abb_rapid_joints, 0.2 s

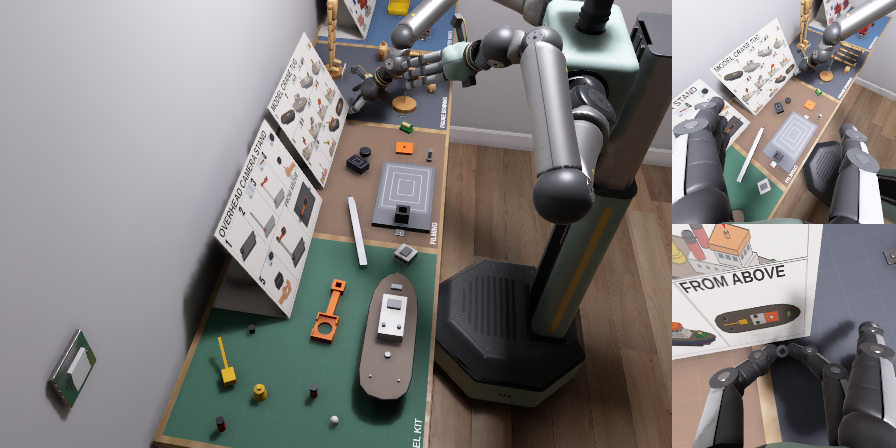R joints 92 48 -118 102 -45 -35 -126, 637 -281 33, 57 -9 -82, -12 -99 2, 8, tips 0 -16 145, 23 87 141, 0 10 147, -23 89 140. L joints 119 78 -60 144 -67 29 -148, 390 157 461, 48 -60 -64, -83 -55 -11, 126, tips 0 76 145, 23 -74 147, 0 -74 147, -23 -74 147. Torso joints 718. Base. Camera 410 1374 1188, 12 -69 -72, -98 -18 1
T_ROB_R: MoveAbsJ [91.7,47.7,-117.8,102.5,-44.6,-34.7,-126.4], vmax, fine, tool0;
T_ROB_R: g_MoveTo 8.5;
T_ROB_R: Set_thumb [0.0,-15.9,144.8];
T_ROB_R: Set_index [23.0,87.5,141.0];
T_ROB_R: Set_middle [0.0,10.3,146.8];
T_ROB_R: Set_ring [-23.0,89.3,139.8];
T_ROB_L: MoveAbsJ [119.0,77.6,-60.3,143.6,-67.3,28.7,-148.2], vmax, fine, tool0;
T_ROB_L: g_MoveTo 126.1;
T_ROB_L: Set_thumb [0.0,75.8,144.9];
T_ROB_L: Set_index [23.0,-74.1,146.5];
T_ROB_L: Set_middle [0.0,-74.1,146.5];
T_ROB_L: Set_ring [-23.0,-74.1,146.5];
Set_torso [717.5];
Set_base [0.0,0.0,0.0];

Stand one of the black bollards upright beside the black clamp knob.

T_ROB_R: MoveAbsJ [92.7,42.2,-113.1,97.6,-58.6,-25.5,-113.0], vmax, fine, tool0;
T_ROB_R: g_MoveTo 0.0;
T_ROB_R: Set_thumb [0.0,-10.9,143.8];
T_ROB_R: Set_index [23.0,90.5,139.0];
T_ROB_R: Set_middle [0.0,3.2,144.7];
T_ROB_R: Set_ring [-23.0,91.2,138.2];
Set_base [0.0,-0.1,0.0];
